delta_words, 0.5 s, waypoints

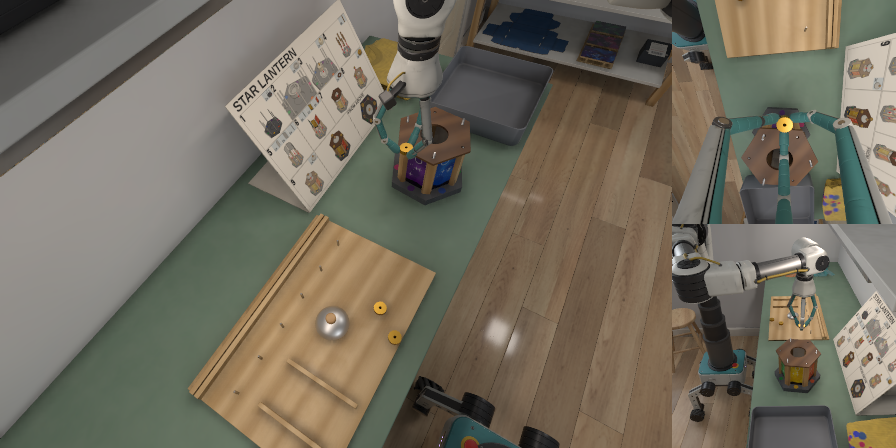R 94 522 486, 0 100 -1, -40 1 92, 19, tips 0 -14 199, 14 9 199, -15 9 199. Base. Camera 706, -7 85 52, 100 8 0

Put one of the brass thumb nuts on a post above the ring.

R right 19 down 8 away 120 tipaway 1 ccw 9 close 14t500510497i487492495m513492495
